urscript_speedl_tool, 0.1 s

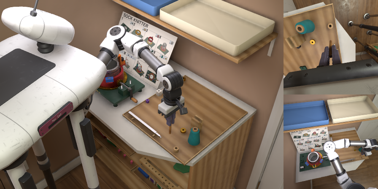R 101 1031 998, 0 100 0, -74 -1 -68, 9. Base. Camera 1179, -1 66 75, 100 2 0

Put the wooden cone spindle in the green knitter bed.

speedl(in_tool([-0.224, -0.045, -0.038, 0.00, 0.00, 0.00]), a=5)
rq_move(254)
set_base([0.000, 0.000, 0.00])
